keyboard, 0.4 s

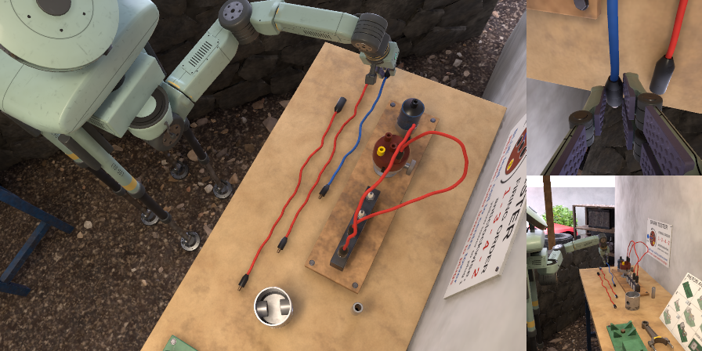R 234 1059 748, 33 92 22, -88 21 42, 15. Camera 1145, -10 92 38, 99 11 0

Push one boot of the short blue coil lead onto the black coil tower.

> d5 r54 s31 k26 q8 l6 x8
